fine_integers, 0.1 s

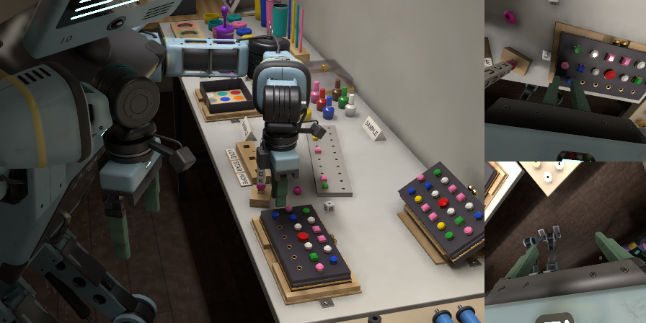R 332 -315 260, 0 0 -100, 0 -100 0, 110. L 470 77 86, 0 0 -100, 44 -90 0, 23. Base. Camera 670 -1060 827, -21 84 -50, 97 24 0
33191,-31481,26015,-31411,-4,-18,11000,47000,7734,8617,-30595,-7026,25,2290,0,0,0

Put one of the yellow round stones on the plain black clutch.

33189,-31440,25988,-31415,0,-10,11000,47845,12090,10641,-30693,-6611,8,2290,-1,21,1
